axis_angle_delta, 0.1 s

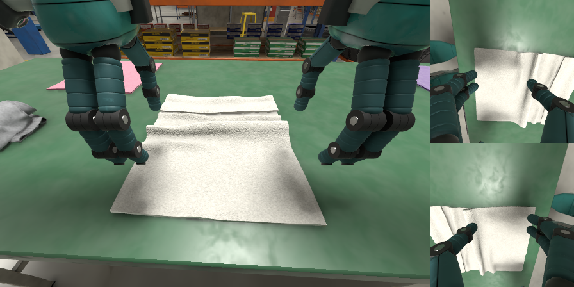R 360 -130 916, 2 2 -100, -100 -2 -2, 86, tips 0 -52 145, 12 51 147, -12 51 147. L 359 91 917, 2 -3 -100, 100 -1 2, 85, tips 0 52 145, 12 -51 147, -12 -50 147. Base. Head 0 43. Camera 188 0 1039, 73 0 -68, 0 -100 0

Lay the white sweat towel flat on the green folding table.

right position: 0.2 0.0 -0.2; rotation: 0.01 1.00 0.05 0.2; gripper: 8.6; thumb: 0.0 0.0 0.0; index: 0.0 0.0 0.0; middle: 0.0 0.0 0.0
left position: 0.3 0.0 -0.1; rotation: 0.13 0.99 0.02 0.2; gripper: 8.6; thumb: 0.0 0.0 0.0; index: 0.0 0.0 0.0; middle: 0.0 0.0 0.0
base: -2.6 -0.4 0.1
